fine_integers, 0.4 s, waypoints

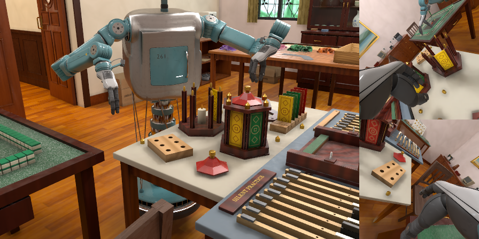R 474 -346 150, 0 0 -100, 100 0 0, 96, tips 15 -12 123, 21 106 124, 4 106 125. L 544 251 221, 1 -3 -100, -34 94 -3, 26, tips 15 -26 124, 21 -67 126, 4 -67 125. Base. Camera 1723 -533 544, -88 32 -34, 35 94 -1
47373,-34587,15004,-22196,-22222,37,9600,1502,-1200,12308,2122,10562,12425,404,10632,12533,54411,25085,22070,-5477,30880,-452,2591,1490,-2638,12412,2095,-6743,12567,383,-6715,12503,0,0,0

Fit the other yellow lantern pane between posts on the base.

47385,-34592,14977,-22197,-22221,45,9600,1500,-1198,12309,2123,10560,12426,403,10630,12534,59848,36299,16715,-8346,30316,18,2568,1502,-2595,12420,2093,-6782,12567,386,-6722,12499,4,-10,0
